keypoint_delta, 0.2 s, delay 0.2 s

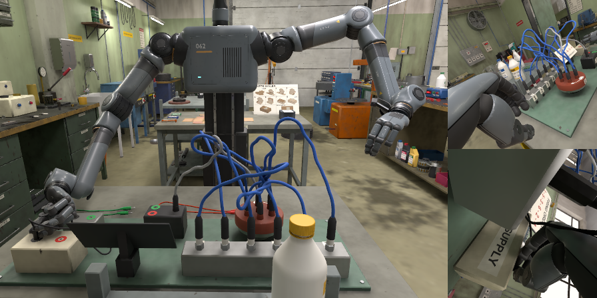R -444 377 629, -23 15 -96, 97 -9 -24, 4, tips 15 35 123, 24 56 125, 6 56 124, -13 40 63. L 429 251 832, -40 90 -14, 51 35 79, 24, tips 16 -27 124, 25 -67 125, 6 -67 125, -13 -41 66. Base. Camera 473, 0 28 96, 100 1 0

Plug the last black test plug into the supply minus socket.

R499498500505499498496500500t502507498i500494498m500498498r500500500 L499500499498498497502501504t500500500i500500500m500501500r500500499
